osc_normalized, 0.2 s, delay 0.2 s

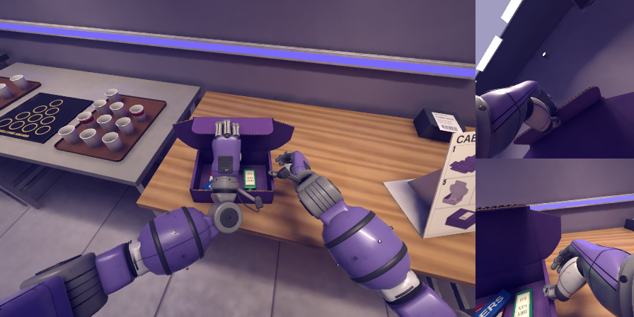R 532 -120 89, 44 50 -75, 83 -53 13, 35, tips 19 22 124, 21 72 126, 4 73 125, -12 73 122. L 547 15 229, 99 0 -13, -13 1 -99, 0, tips 15 -43 123, 21 -56 125, 4 -57 126, -13 -57 121. Base. Head 0 49. Camera 136 0 590, 65 0 -76, 0 -100 0

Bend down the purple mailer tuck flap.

[0.000, 0.000, 0.000, 0.000, 0.000, 0.000, 0.21, -0.010, -0.003, 0.000, 0.000, 0.000, 0.000, 0.000, 0.000, 0.000, 0.000, 0.000, 0.000, 0.033, -0.003, -0.090, -0.001, 0.118, -0.003, 0.86, 0.000, 0.027, 0.000, 0.001, -0.028, -0.001, -0.001, -0.026, -0.002, -0.001, -0.030, 0.002, 0.000, 0.000, 0.000, 0.000, 0.000]
